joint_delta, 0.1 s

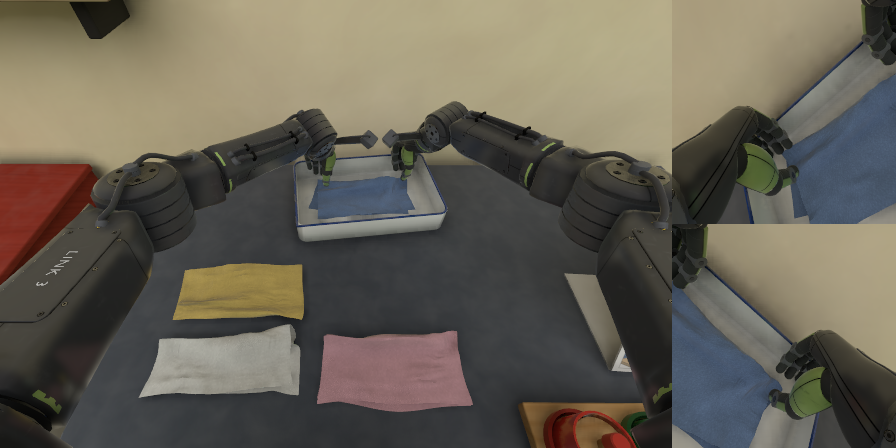R joints 81 22 -95 49 77 -42 20, 704 -165 58, 1 0 -100, 97 24 1, 22, tips 15 28 124, 21 65 125, 4 65 125, -13 66 121, -28 68 109. L joints 78 5 -90 48 52 -56 54, 683 22 59, 1 0 -100, -100 1 -1, 23, tips 15 -28 124, 21 -65 125, 5 -66 126, -13 -66 122, -28 -68 109. Torso joints 407. Base. Head 0 50. Camera 102 -1 571, 64 0 -77, 0 -100 0

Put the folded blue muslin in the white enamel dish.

R512536489574471491553501t500500500i500500500m500500500r500500500l500500500 L514528477572500479546500t500500500i500500500m500500500r500500500l500500500 B500500500
